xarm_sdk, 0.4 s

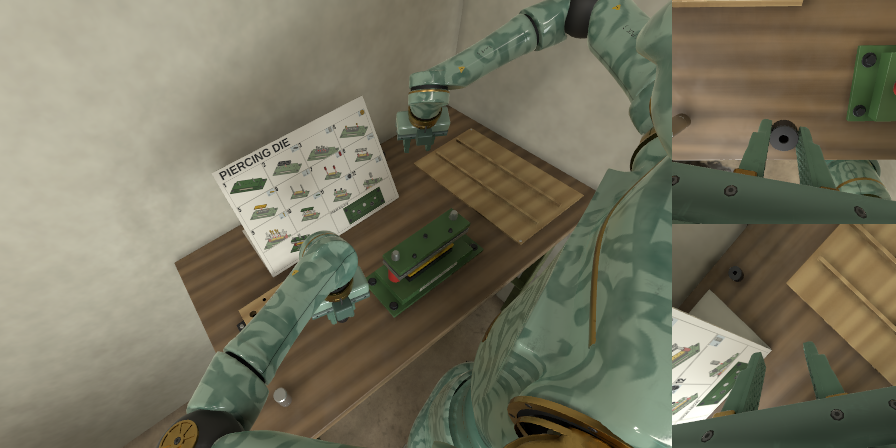R 492 -319 175, 21 -24 -95, -76 -65 0, 42. L 391 121 111, 1 1 -100, -49 -87 -1, 27. Base. Camera 156 298 779, 46 -41 -79, -77 -63 -12
right.set_servo_cartesian([491.8, -318.6, 174.7, -179.9, -18.4, -49.7])
right.set_gripper_position(322)
left.set_servo_cartesian([390.6, 120.8, 111.0, -179.6, -0.1, -29.5])
left.set_gripper_position(207)
base.move(0.0, 0.0, 0.0)

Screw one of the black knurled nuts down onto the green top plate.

right.set_servo_cartesian([532.4, -374.8, 131.9, -180.1, -24.3, -32.8])
left.set_servo_cartesian([372.6, 47.3, 143.5, -180.0, -0.2, -12.8])
left.set_gripper_position(0)
